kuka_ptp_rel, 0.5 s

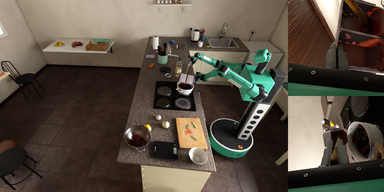R joints 65 43 -40 85 -79 56 50, 759 -214 283, 51 80 -33, -4 -35 -93, 8. L joints 115 -17 -141 83 36 -111 -159, 704 -25 257, 80 47 36, 10 50 -86, 3. Torso joints 634. Base. Camera 834 1632 1305, 21 -73 -65, -97 -25 -3

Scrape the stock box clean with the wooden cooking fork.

R: PTP_REL {A1 -2.34, A2 2.10, A3 1.20, A4 0.17, A5 1.94, A6 0.36, A7 -2.99}
R: GRIP(0.4)
L: PTP_REL {A1 0.01, A2 0.06, A3 -0.01, A4 0.07, A5 -0.01, A6 0.00, A7 0.05}
L: GRIP(0.0)
